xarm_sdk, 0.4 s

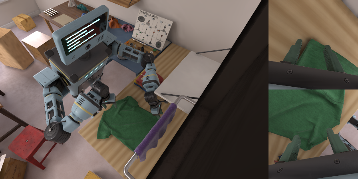R 401 -97 991, 7 8 -99, -78 -62 -10, 60. L 677 118 838, 47 2 -88, 38 -91 18, 50. Base. Camera 853 -355 1854, -39 43 -81, 78 63 -4
right.set_servo_cartesian([401.1, -97.4, 991.2, -174.3, 1.0, -51.4])
right.set_gripper_position(464)
left.set_servo_cartesian([677.3, 117.5, 837.8, 168.6, -25.8, 27.8])
left.set_gripper_position(386)
base.move(0.0, 0.0, 0.0)

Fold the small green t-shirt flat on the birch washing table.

right.set_servo_cartesian([379.2, -43.5, 978.5, -173.0, 1.5, -36.9])
left.set_servo_cartesian([677.2, 118.7, 834.7, 171.5, -26.7, 21.0])
base.move(0.1, 0.2, 0.0)
